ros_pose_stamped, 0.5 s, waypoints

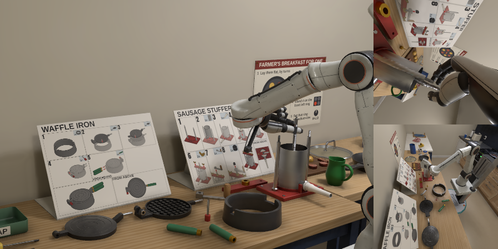R 574 -184 236, -35 -90 -26, 93 -36 0, 33, tips 21 39 177, 34 93 178, 9 93 178, -14 57 94, -31 56 85. Base. Camera -680 1251 691, 77 -59 -24, -60 -80 4
pose: {position: {x: 0.5738, y: -0.1844, z: 0.2356}, orientation: {x: 0.656, y: 0.450, z: -0.501, w: 0.341}}
gripper: {position: 0.0328}
thumb: {thumb_x: 0.0213, thumb_y: 0.0391, thumb_z: 0.1769}
index: {index_x: 0.0338, index_y: 0.0932, index_z: 0.1780}
middle: {middle_x: 0.0087, middle_y: 0.0933, middle_z: 0.1780}
ring: {ring_x: -0.0139, ring_y: 0.0574, ring_z: 0.0937}
little: {little_x: -0.0306, little_y: 0.0556, little_z: 0.0846}
base: {forward: 0.0000, left: 0.0000, turn_left: 0.000}

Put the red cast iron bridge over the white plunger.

pose: {position: {x: 0.6029, y: -0.1281, z: 0.2605}, orientation: {x: 0.695, y: 0.464, z: -0.453, w: 0.310}}
gripper: {position: 0.0442}
thumb: {thumb_x: 0.0213, thumb_y: 0.0342, thumb_z: 0.1769}
index: {index_x: 0.0338, index_y: 0.0985, index_z: 0.1780}
middle: {middle_x: 0.0087, middle_y: 0.0986, middle_z: 0.1780}
ring: {ring_x: -0.0140, ring_y: 0.0574, ring_z: 0.0933}
little: {little_x: -0.0304, little_y: 0.0556, little_z: 0.0847}
